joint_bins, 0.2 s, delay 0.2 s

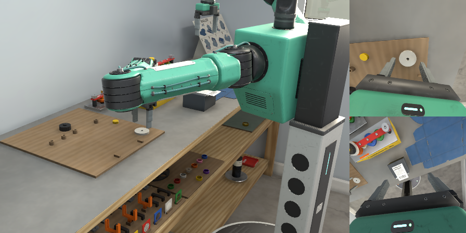R joints 121 34 -93 107 -62 96 -106, 488 -111 1185, 0 0 -100, 0 -100 0, 110. L joints 82 81 -91 134 83 -85 -38, 391 361 913, 1 0 -100, -100 2 -1, 68. Torso joints 610. Base. Camera -630 1278 1496, 63 -68 -38, -72 -69 3

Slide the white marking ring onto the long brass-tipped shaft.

128 128 128 128 128 128 128 255 128 128 128 127 128 128 127 157 128 128 128 128
